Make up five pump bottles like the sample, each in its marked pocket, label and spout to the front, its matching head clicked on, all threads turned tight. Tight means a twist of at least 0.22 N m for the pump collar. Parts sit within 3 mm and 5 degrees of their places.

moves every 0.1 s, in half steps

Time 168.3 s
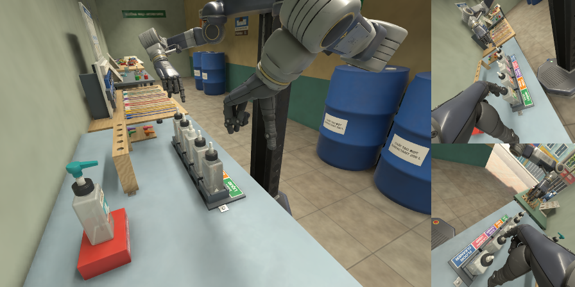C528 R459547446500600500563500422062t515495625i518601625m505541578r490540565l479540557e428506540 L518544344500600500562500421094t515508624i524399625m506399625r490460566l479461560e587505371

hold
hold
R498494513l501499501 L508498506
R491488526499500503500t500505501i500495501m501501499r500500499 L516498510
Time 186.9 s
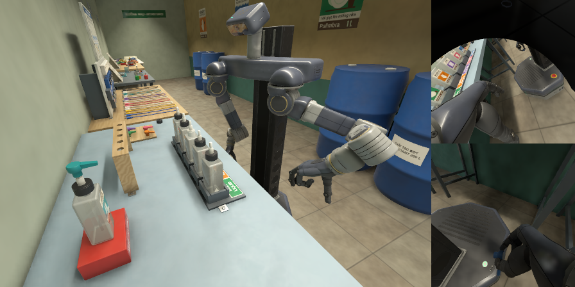C528 R523700550539587470421515440009t515529624i516562625m507545562r490543556l478542551e530622517 L570604369500600500562500421094t515508624i524399625m506399625r490460566l479461560e626576403

R500460500e500458500 L498460501e501460502
R500460500e500458500 L500458500e500458500
R500460500e500458500 L501458502e501458502
R499458503e500458500 L499456503e501458502
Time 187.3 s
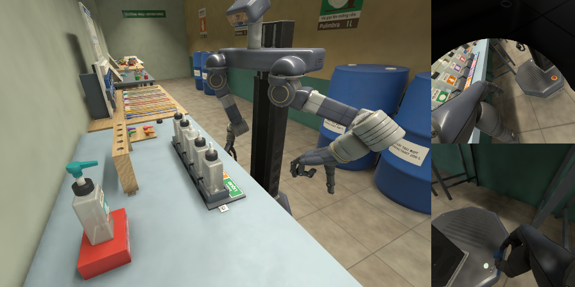C528 R523691550539587470421515440009t515529624i516562625m507545562r490543556l478542551e530612517 L570595369500600500562500421094t515508624i524399625m506399625r490460566l479461560e626566403

R499460503e500458500 L499458503e500460500
R498460501t503512496i501490497e500458500 L498458501e500460500
R500458500e500458500 L498456501e500458500
R500458500e500458500 L499458503e501458502
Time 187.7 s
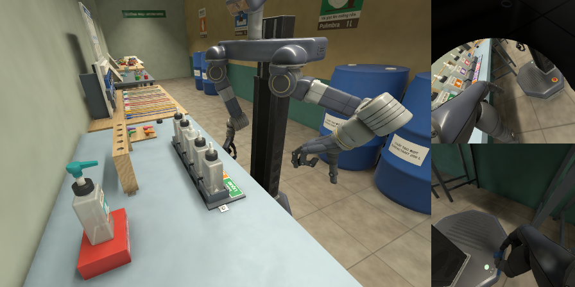C528 R523682550539587470421515440008t517531624i516562625m507545562r490543556l478542551e530603517 L570586369500600500562500421094t515508624i524399625m506399625r490460566l479461560e626557403

R501458502e500458500 L501456502e501458502
R501460502e500458500 L501458502e501458502
R498458501t500510498i502489497e500458500 L498456501e500458500
R498460501e500458500 L499458503e500458500
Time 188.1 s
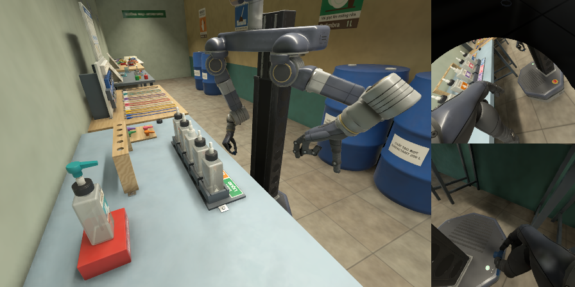C528 R523673550540587470421515440008t517531624i515562625m507545562r490543556l478542551e530594517 L570577369500600500562500421094t515508624i524399625m506399625r490460566l479461560e626548403

R500458500e500458500 L499456503e500458500
R500458500e500458500 L499456503e500458500
R499458503e500458500 L498456501e500458500
R499460503e500458500 L498458501e500460500
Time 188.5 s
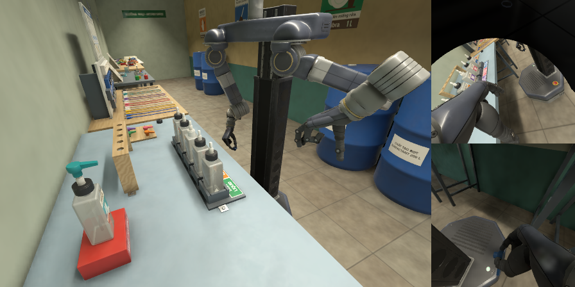C528 R523665550540587470421515440008t517530624i516561625m507545562r490543556l478542551e530585517 L570569369500600500562500421094t515508624i524399625m506399625r490460566l479461560e626539403

R500460500e500458500 L499460503e501460502
R500460500t499511497e500458500 L499458503e501458502
R501458502e500458500 L501456502e501458502
R499460503e500458500 L501458502e501458502
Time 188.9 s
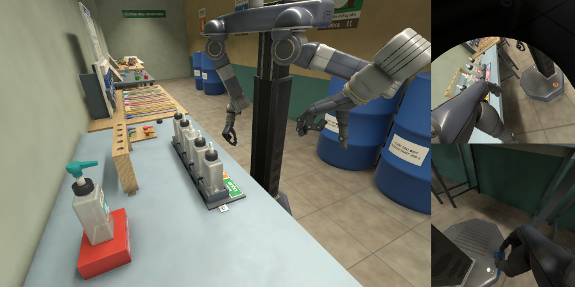C528 R523654550539587470421515440008t516531624i516561625m507545562r490543556l478542551e530576517 L570559369500600500562500421094t515508624i524399625m506399625r490460566l479461560e626530403

R498458501e500458500 L499456503e500458500
R498458501e499458498 L498456501e500458500
R500458500e500458500 L498458501e500458500
R501464502e499458503 L499462503e501460502
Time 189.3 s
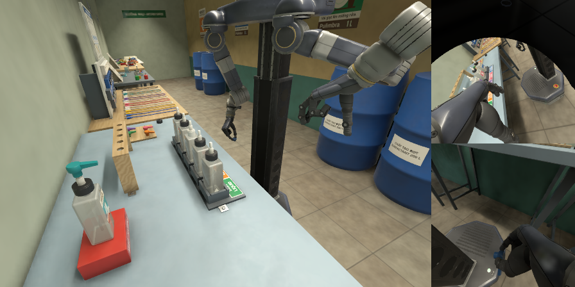C528 R523645550540587470421515440008t516531624i516561625m507545562r490543556l478542551e530566517 L570550369500600500562500421094t515508624i524399625m506399625r490460566l479461560e626520403

R501470502e497460505 L499468503e501464504
R498476501e499468503 L499476503e501472504
R498484501e500480500 L499482503e501482502
R499492503e500492500
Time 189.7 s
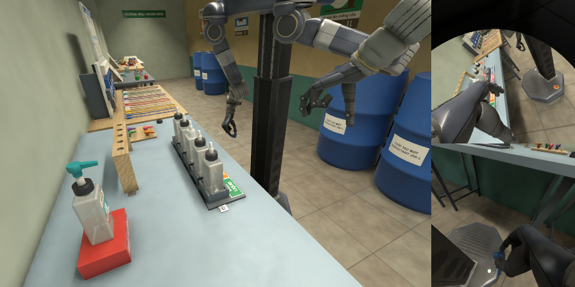C528 R523640550540587470421515440008t516531624i516561625m507545562r490543556l478542551e529560518 L570544369500600500562500421094t515508624i524399625m506399625r490460566l479461560e626514403

hold
hold
hold
R493488498503500503500t501510497i501490497
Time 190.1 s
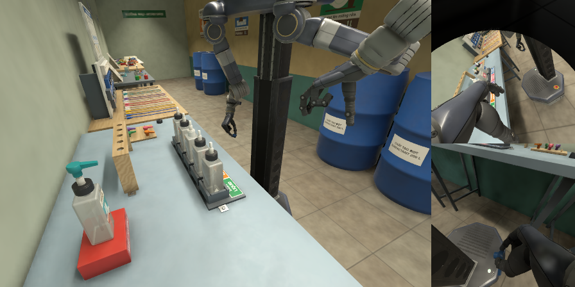C528 R523639550539587471421515440008t516531624i516561625m507545562r490543556l478542551e529559518 L570544369500600500562500421094t515508624i524399625m506399625r490460566l479461560e626514403

R484476497506500506500t501508498i500492498
R472460496509500510500t501507498i500493498m500500501
R456442495512502513500t501506498i501494498r500500501l501499501
R440426496519504519500t501505499m500500502
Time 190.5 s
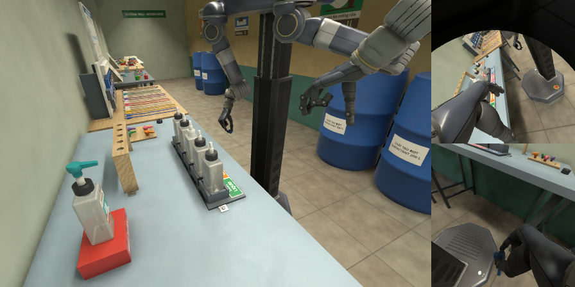C528 R517631549533592477420514442008t516530624i515562626m507545563r490543556l478542551e530558510 L570544369500600500562500421094t515508624i524399625m506399625r490460566l479461560e626514403

R426414498522506523500i501495499m500500502r500499502l501499502
R416410501524508524500t500504499m500500503
R410412507527510525500r500499502l500500502
R404416513529514525500m500499502
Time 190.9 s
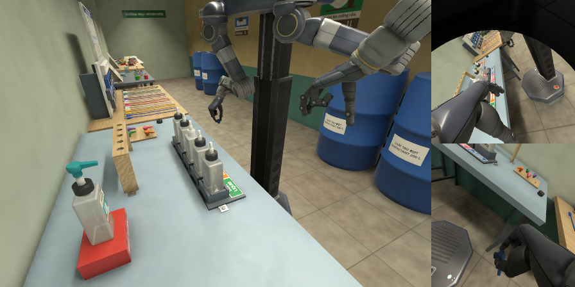C528 R496610550513599497414510450009t516530624i516562626m507545566r490542559l479541553e532554499 L570544369500600500562500421094t515508624i524399625m506399625r490460566l479461560e626514403

R400420514529518525500
R396426516528520523500i500496499m500500501r500500501l500499501
R392430517529522518500
R388436518528524514500e495496489
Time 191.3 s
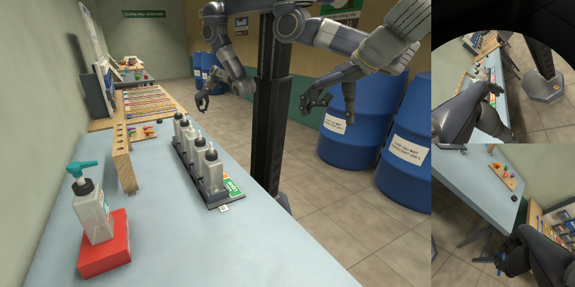C528 R473594554500598518406506465009t516530624i515562626m507544567r490542560l478540554e532551492 L570544369500600500562500421094t515508624i524399625m506399625r490460566l479461560e626514403

R385442515527526513500m500500501e492504502
R382448511526528509500l501500500e491514519
R382452505522528504500e481528541
R381458495519528500500e465540561 L501496502
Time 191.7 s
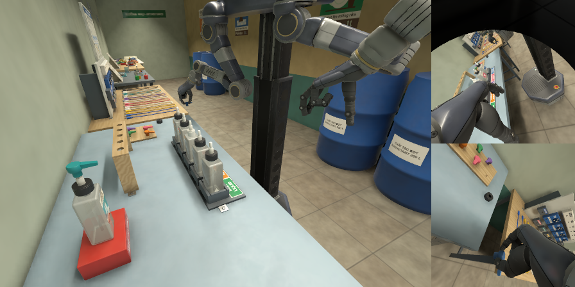C528 R447583556501594534401506486008t516530624i515562626m507544568r490542560l479540554e529554497 L570544369500600500562500421094t515508624i524399625m506399625r490460566l479461560e626514403

R382464484516528499500
R382468470511528496500
R381472455507526496500
R389480438503522495500
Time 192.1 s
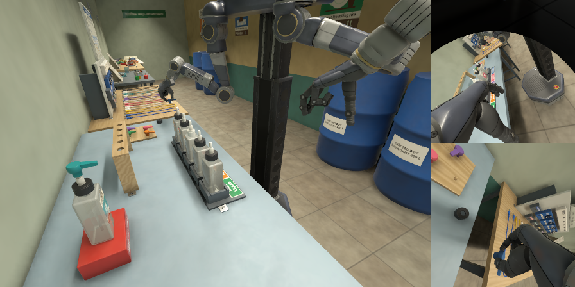C528 R425577549510591540401509504008t516530624i515562626m507544568r490542560l479540554e511564518 L570544369500600500562500421094t515508624i524399625m506399625r490460566l479461560e626514403

R398488421498518494500
R412496406496510495500
R428504395497500497500
R445514385502488499500
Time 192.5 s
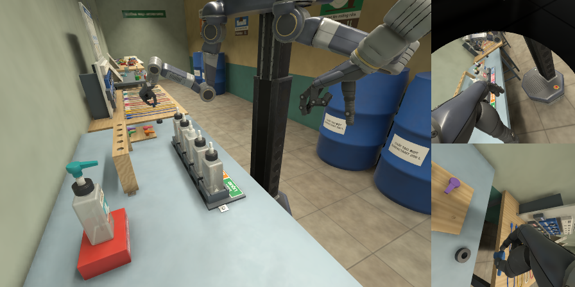C528 R404576526517590539402514511008t516530624i515562626m507544568r490542560l479540554e485564531 L570544369501600500562500421094t515508624i524399625m506399625r490460566l479461560e626514403

R461522380508478504500
R477532386514468510500
R492538400517462514500e504502492
R502536426519464515500
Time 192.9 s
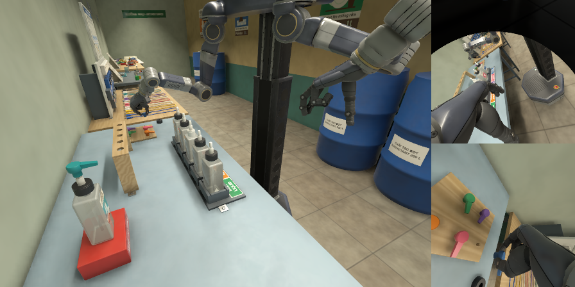C528 R399583503500585552401507488008t516530624i515562626m507544568r490542560l479540554e479562529 L570544369501600500562500421094t515508624i524399625m506399625r490460566l479461560e626514404

R505530450517470516500
R508522470512478511500t499504499
R506514486507486508500
R503508495504492505500
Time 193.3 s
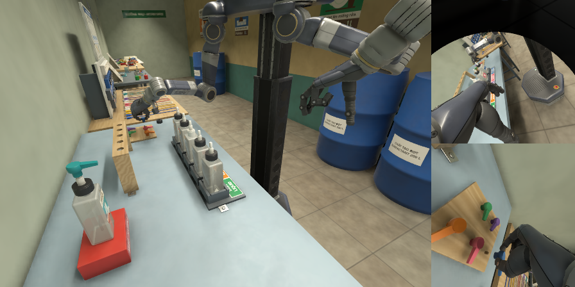C528 R400587497486580558403501475008t515530624i515562626m507544568r490542560l479540554e484564529 L570544369501600500562500421094t515508624i524399625m506399625r490460566l479461560e626514404

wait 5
R501498504
hold
hold
hold
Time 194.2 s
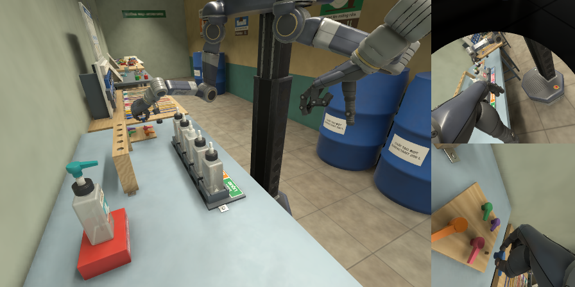C528 R400587497485580558403500474008t515530624i515562626m507544568r490542560l479540554e485564529 L570544369501600500562500421094t515508624i524399625m506399625r490460566l479461560e626514403

R503504501503500503500
R503510501505500509500
R503514501505500511500
R503514501505500511500
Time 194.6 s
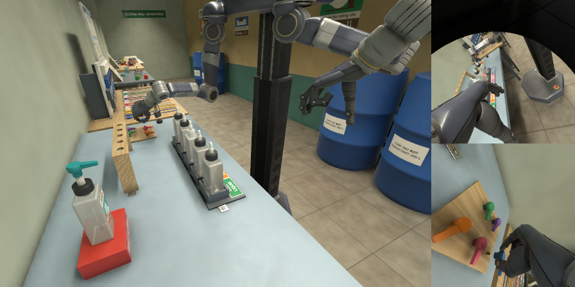C528 R400589497481577561404496474008t515530624i515562626m507544568r490542560l479540554e488564529 L570544369501600500562500421094t515508624i524399625m506399625r490460566l479461560e626514403

R502514499504500507500
R501514502
R499510503
R499506504
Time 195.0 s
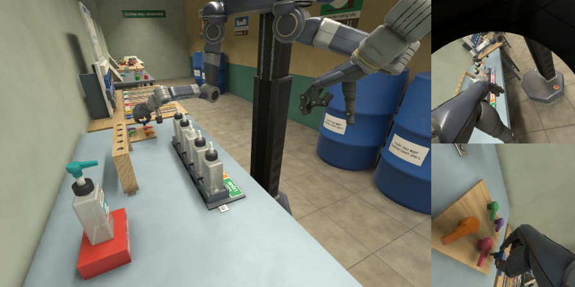C528 R400591496478575562404494474008t515530624i515562626m507544568r490542560l479540554e489565528 L570544369501600500562500421094t515508624i524399625m506399625r490460566l479461560e626514403

R501504502
R501506502
R501506502
R501506504
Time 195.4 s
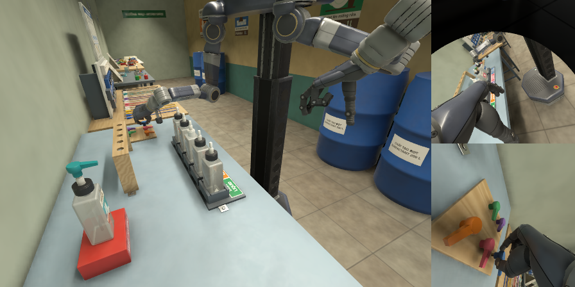C528 R400593496478575562404494474008t515530624i515562626m507544568r490542560l479540554e490565528 L570544369501600500562500421094t515508624i524399625m506399625r490460566l479461560e626514403

R501506504
R501506502
R501504502
hold
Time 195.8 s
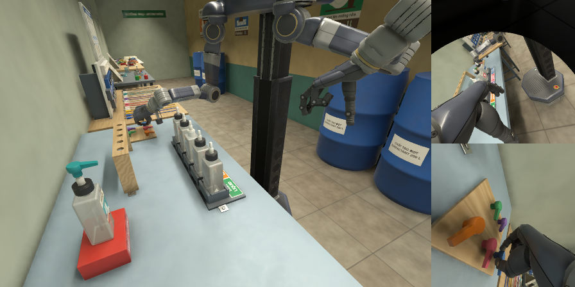C528 R400594496478575562404494474008t515530624i515562626m507544568r490542560l479540554e490565528 L570544369501600500562500421094t515508624i524399625m506399625r490460566l479461560e626514403

R501502504
hold
hold
hold
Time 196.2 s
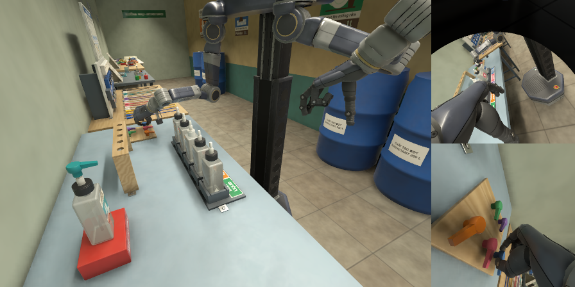C528 R400594497478575562404494474008t515530624i515562626m507544568r490542560l479540554e490565528 L570544369501600500562500421094t515508624i524399625m506399625r490460566l479461560e626514403

Rt500502499i500497499
R501500502t500499500i500499500
R500498500t500498500i500501500
R503492495t500497500i500503500
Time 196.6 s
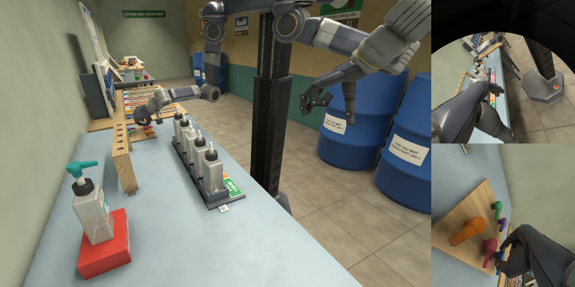C528 R400594496479575562404494474010t515528624i515563626m507544568r490542560l479540554e490565528 L570544369501600500562500421094t515508624i524399625m506399625r490460566l479461560e626514403

R505484488t500496500i500504500
R507478483t500493500i500510500m500500502r500500502l500500502
R507474483497496499500t500495500r500498503l500499503
R506474486496490499500i500505499m499500502r500499505l500499504
